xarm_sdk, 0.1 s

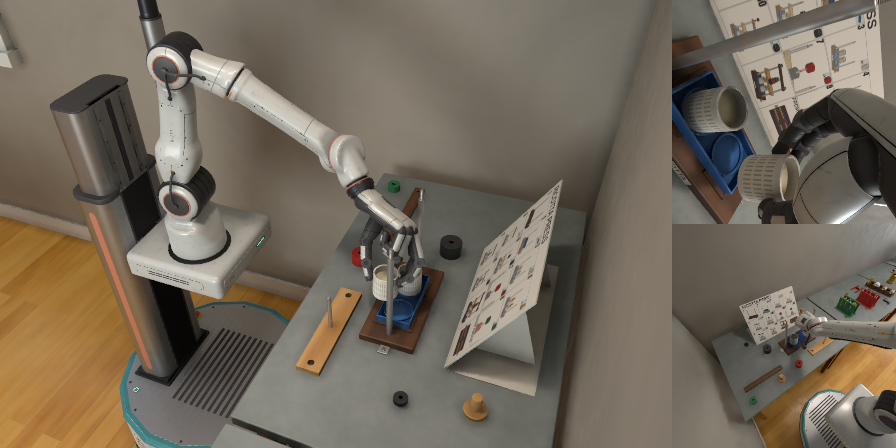R 615 -52 135, 6 -57 -82, 99 13 -2, 51, tips 22 30 176, 34 103 178, 9 102 178, -14 60 79, -31 60 72. Base. Camera 914 -966 1055, -32 71 -62, 92 38 -4
arm.set_servo_cartesian([614.7, -51.7, 135.3, -178.7, 35.2, 98.1])
arm.set_gripper_position(317)
arm.move_thumb(21.7, 30.3, 176.3)
arm.move_index(33.8, 102.6, 178.0)
arm.move_middle(8.8, 102.1, 177.7)
arm.move_ring(-14.2, 60.3, 79.3)
arm.move_little(-31.4, 59.7, 72.4)
base.move(0.0, 0.0, 0.0)

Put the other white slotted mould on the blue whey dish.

arm.set_servo_cartesian([642.1, -41.8, 109.3, -179.3, 34.9, 100.2])
arm.set_gripper_position(223)
arm.move_thumb(22.5, 45.2, 173.6)
arm.move_index(32.7, 93.3, 176.4)
arm.move_middle(8.7, 94.9, 175.9)
arm.move_ring(-14.4, 60.6, 78.9)
arm.move_little(-30.8, 59.7, 72.5)
base.move(0.1, 0.2, 0.0)
